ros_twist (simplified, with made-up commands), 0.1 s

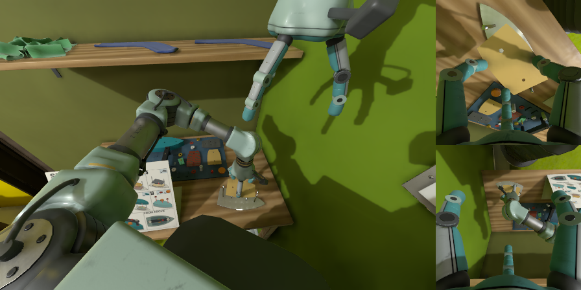R 382 22 556, 0 0 -100, 0 100 0, 142, tips 0 -82 147, 71 41 147, -71 41 147. L 447 79 122, -1 -1 -100, -99 -17 1, 77, tips 0 51 147, 37 -26 146, -34 -26 146. Base. Camera 113 23 680, 64 31 -70, 42 -91 -1

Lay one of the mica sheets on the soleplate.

right_twist: {linear: {x: 0.000, y: 0.000, z: 0.000}, angular: {x: 0.00, y: 0.00, z: 0.00}}
right_gripper: {position: 0.142}
right_thumb: {thumb_x: 0.000, thumb_y: 0.000, thumb_z: 0.000}
right_index: {index_x: 0.000, index_y: 0.000, index_z: 0.000}
right_middle: {middle_x: 0.000, middle_y: 0.000, middle_z: 0.000}
left_twist: {linear: {x: -0.002, y: -0.001, z: -0.124}, angular: {x: 0.00, y: 0.00, z: 0.00}}
left_gripper: {position: 0.062}
left_thumb: {thumb_x: 0.000, thumb_y: 0.000, thumb_z: 0.000}
left_index: {index_x: 0.000, index_y: 0.000, index_z: 0.000}
left_middle: {middle_x: 0.000, middle_y: 0.000, middle_z: 0.000}
cmd_vel: {linear: {x: 0.000, y: 0.000}, angular: {z: 0.00}}
